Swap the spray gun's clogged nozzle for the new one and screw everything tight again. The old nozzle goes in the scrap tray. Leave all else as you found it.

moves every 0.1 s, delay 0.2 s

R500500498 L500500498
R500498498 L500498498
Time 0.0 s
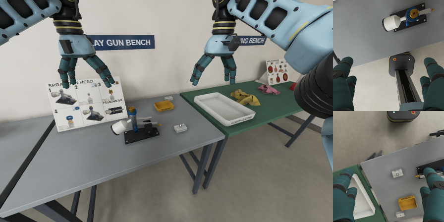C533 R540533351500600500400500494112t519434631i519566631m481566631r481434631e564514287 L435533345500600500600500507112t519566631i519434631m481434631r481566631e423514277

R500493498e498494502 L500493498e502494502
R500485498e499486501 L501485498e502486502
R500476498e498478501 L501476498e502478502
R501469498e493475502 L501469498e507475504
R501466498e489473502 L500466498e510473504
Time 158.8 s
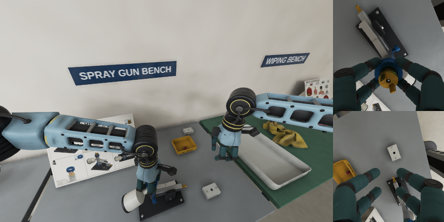C533 R550594320499600500493500400026t519479631i519521631m481521631r481479631e610533272 L485615305500600500460500408021t520518629i519481630m481482630r481519629e413539288

hold
Lt497473486i501543470m501542470r501458471
Li501543470m501542470r501458471
Li501543470m501542470r501458471
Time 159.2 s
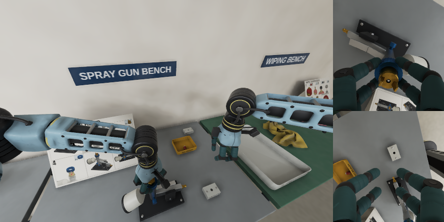C533 R550594320500600500493500400026t519479631i519521631m481521631r481479631e610533272 L485615305500600500426500433021t520518629i519481630m481482630r481519629e412541289

Lt499479490i501535480m501534480r501466481
L499499498500498500500t500492497i500513495m500513495r500487495
L499499498500495500500t500501500i500499500m500499500r500501500
L499499498500486500500t500503500i500497500m500497500r500503500
L500499498500476500500t499505500i500496500m500496500r500504500
L500499499500459500500t499509501i500492501m500491501r500509501e503494499
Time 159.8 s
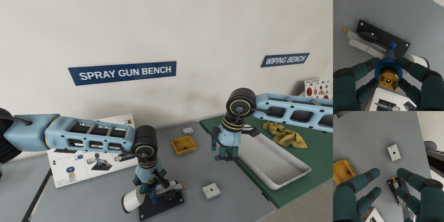C533 R550594320500600500493500400026t519479631i519521631m481521631r481479631e610533272 L485615305500600500427500432024t521519629i519479630m481480630r481520630e412541289

L500499499500445500500t499509502i500491501m500490501r500510501
L499499499500436500500i500493501m500493501
L499499499500432500500i500498500m500497500r500503500e503491498
L499499499500431500500t499500500
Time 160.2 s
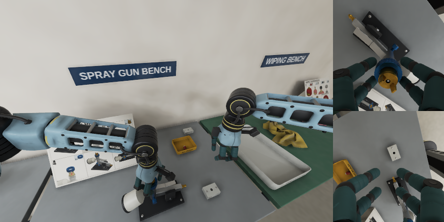C533 R550594320499600500493500400026t519479631i519521631m481521631r481479631e610533272 L485615305500600500458500409040t520528630i519472631m481472631r481528631e413539289

L499499499500431500500m500501500r500499500
L499499499500431500500e503490498
L499499499500431500500
L499499499500431500500
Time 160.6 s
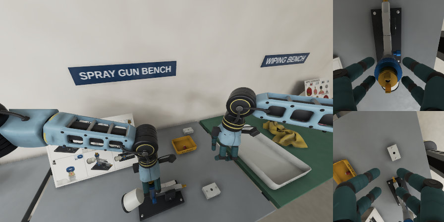C533 R550594320499600500493500400026t519479631i519521631m481521631r481479631e610533272 L485615305500600500535500406045t519530631i519469631m481469631r481531631e414536288

L500499499501431500500e505488497
L499499499501431500500
L499499498500431500500
L499500499500431500500e507487496
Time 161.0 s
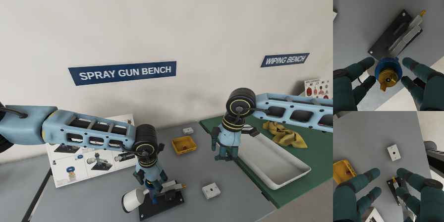C533 R550594320500600500493500400026t519479631i519521631m481521631r481479631e610533272 L485615305500600499587500450044t518530631i519469631m481470631r481531631e415533287

L500500499500431500500
L499500499500431501500
L499499499500435500500
L499499499500453500500
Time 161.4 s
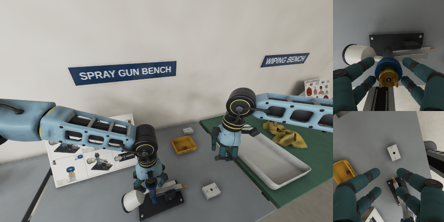C533 R550594320500600500493500400026t519479631i519521631m481521631r481479631e610533272 L485615305500600500593500536044t518530631i519469631m481470631r481531631e417528286

hold
hold
hold
hold
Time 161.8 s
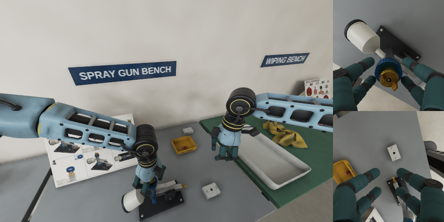C533 R550594320499600500493500400026t519479631i519521631m481521631r481479631e610533272 L485615305500600500557500582044t518530631i519469631m481470631r481531631e419525285

Lt500494500i500506500m500506500r500495500
Lt500488500i500512500m500512500r500488500
hold
Lt500492498i500513497m500513496r500487497
